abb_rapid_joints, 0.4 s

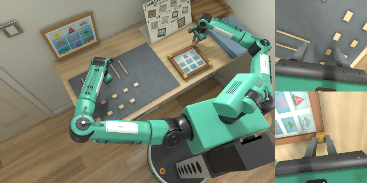R joints 86 37 -85 80 87 -92 -60, 692 -238 76, 0 0 -100, 97 22 0, 25. L joints -35 111 29 106 105 -79 -38, 511 482 129, 0 -1 -100, -89 -45 1, 70. Torso joints 553. Base. Camera -68 481 1188, 39 -15 -91, -29 -96 3
T_ROB_R: MoveAbsJ [86.4,36.9,-85.0,79.5,86.7,-91.9,-60.5], vmax, fine, tool0;
T_ROB_R: g_MoveTo 25.0;
T_ROB_L: MoveAbsJ [-34.7,110.8,29.1,105.5,105.1,-78.5,-38.0], vmax, fine, tool0;
T_ROB_L: g_MoveTo 69.5;
Set_torso [553.3];
Set_base [0.0,0.0,0.0];

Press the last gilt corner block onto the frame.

T_ROB_R: MoveAbsJ [85.4,37.1,-85.2,78.6,86.2,-91.1,-61.0], vmax, fine, tool0;
T_ROB_R: g_MoveTo 16.9;
